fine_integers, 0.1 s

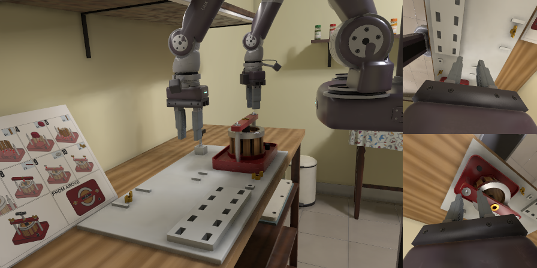R 385 -161 1046, 0 0 -100, -66 75 0, 34. L 435 258 1035, 0 0 -100, 100 0 0, 34. Base. Camera 80 936 1222, 42 -88 -24, -91 -42 -5
38509,-16088,104628,-11125,29342,9,3356,43513,25800,103483,22194,22149,12,3413,0,0,0

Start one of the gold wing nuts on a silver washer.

37117,-13149,104815,-11446,29233,16,3355,43527,25814,103476,22197,22154,19,3413,13,-7,-6
